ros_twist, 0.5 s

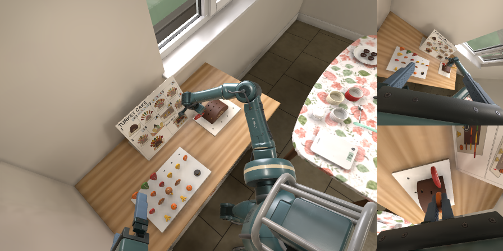R 318 -639 127, -26 -30 -92, 75 -66 0, 8. L 449 -24 651, 22 -74 -63, -51 -64 57, 110. Base. Camera 284 -4 1114, 9 -47 -88, -100 -4 -8

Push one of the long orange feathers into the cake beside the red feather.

right_twist: {linear: {x: -0.007, y: -0.007, z: -0.011}, angular: {x: 0.00, y: 0.00, z: 0.00}}
right_gripper: {position: 0.023}
left_twist: {linear: {x: 0.000, y: 0.000, z: 0.000}, angular: {x: 0.00, y: 0.00, z: 0.00}}
left_gripper: {position: 0.110}
cmd_vel: {linear: {x: 0.000, y: 0.000}, angular: {z: 0.000}}
